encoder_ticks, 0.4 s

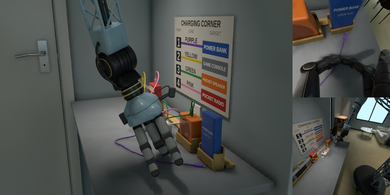R joints -19 59 8 107 61 -23 41, 738 251 37, 47 -5 -88, 8 -99 10, 0, tips 0 -13 158, 30 119 162, 0 7 160, -30 122 160. Torso joints 633. Camera 773 -483 393, -11 96 -27, 99 11 -2
1832,2720,2143,3261,2748,1786,2520,0,0,-13,158,30,119,162,0,7,160,-30,122,160,633

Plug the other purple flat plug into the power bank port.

1945,2744,2227,3274,2499,1726,2596,27,0,-26,158,30,124,157,0,24,160,-30,124,157,633
